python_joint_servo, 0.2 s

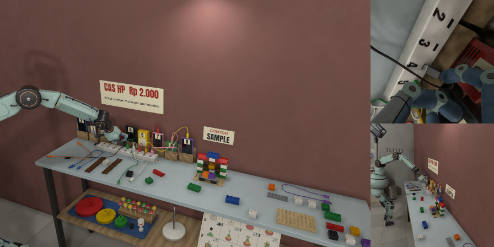R joints 54 58 60 47 40 -74, 501 -566 70, 55 -12 -83, 81 -16 56, 31, tips 0 28 100, 19 11 133, -19 11 132. Torso joints 282. Base. Camera -866 -1158 829, 91 13 -39, 15 -99 4
arm.servo_j([0.949, 1.007, 1.050, 0.815, 0.691, -1.284])
arm.gripper.move(0.031)
arm.move_thumb(0.000, 0.028, 0.100)
arm.move_index(0.019, 0.011, 0.133)
arm.move_middle(-0.019, 0.011, 0.132)
torso.move(0.282)
base.move(0.000, 0.000, 0.000)

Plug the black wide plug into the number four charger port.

arm.move_thumb(0.000, 0.028, 0.102)
arm.move_index(0.019, 0.012, 0.133)
arm.move_middle(-0.019, 0.011, 0.133)
